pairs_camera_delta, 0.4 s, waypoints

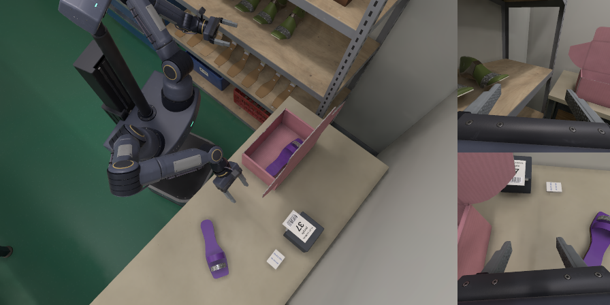R 41 157 1197, 48 69 55, -60 71 -38, 76. L 11 -556 1410, 95 29 -7, -30 89 -35, 110. Base. Camera 1329, -3 -36 -93

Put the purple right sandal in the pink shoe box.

R: position x=-85 y=+111 z=+14 rotation rx=+1.3 ry=+13.3 rz=+21.0 | base forward=+0 left=+0 turn_left=+0.0
